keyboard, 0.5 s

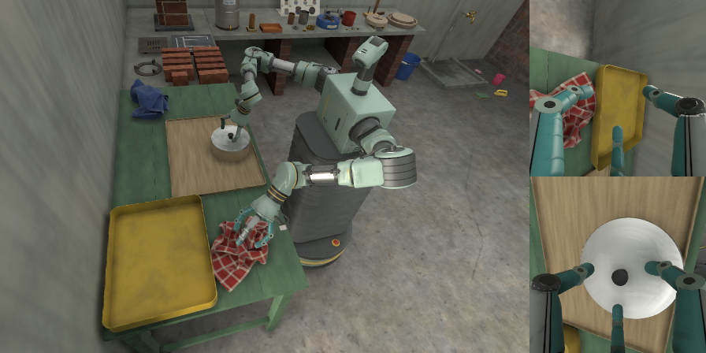R -75 914 1060, -34 94 8, 91 35 -22, 83, tips 0 -46 146, 44 26 146, -45 26 146. L 14 782 422, -52 69 -51, -31 -70 -64, 80, tips 0 48 147, 42 -24 147, -42 -24 147. Base. Camera 1038, 7 76 65, 100 -9 0

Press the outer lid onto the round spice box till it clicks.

R> d50 r68 s13 i3 j13 x3 index -5 -3 1 middle 5 -3 1
